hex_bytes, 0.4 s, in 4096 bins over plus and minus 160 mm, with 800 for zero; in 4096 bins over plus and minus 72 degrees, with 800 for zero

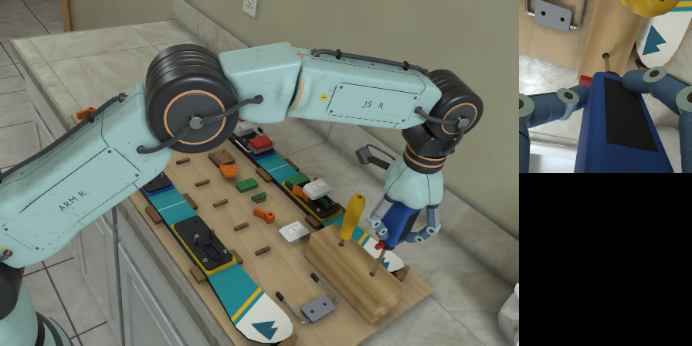R 305 543 568, 4 100 2, 92 -4 40, 38, tips 0 -22 143, 31 7 145, -18 20 144. Base. Camera 750, 8 62 78, 99 -13 0

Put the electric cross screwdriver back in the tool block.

7FE7E69F6800800800D8E8007FE80E7ED81480B7F47EC8057FB7FF800
